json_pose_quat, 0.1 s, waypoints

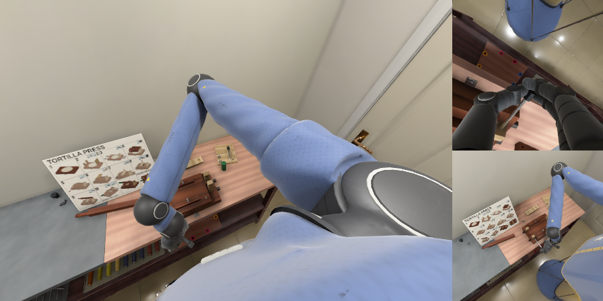R 357 75 936, 12 14 -98, -44 89 7, 0, tips 0 -9 175, 15 -1 172, -15 20 180. Base. Head -30 49. Camera 123 -41 1702, 57 -33 -75, -50 -87 0
{"arm": {"position": [0.357, 0.075, 0.936], "rotation": [0.073, -0.224, 0.970, 0.055], "gripper": 0.000, "thumb": [0.000, -0.009, 0.175], "index": [0.015, -0.001, 0.172], "middle": [-0.015, 0.020, 0.180]}, "base": [0.000, 0.000, 0.000], "head": [-0.520, 0.850]}

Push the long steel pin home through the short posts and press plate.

{"arm": {"position": [0.362, 0.074, 0.936], "rotation": [0.077, -0.224, 0.970, 0.050], "thumb": [0.000, 0.013, 0.162], "index": [0.015, -0.010, 0.167], "middle": [-0.015, -0.014, 0.164]}, "head": [-0.512, 0.852]}
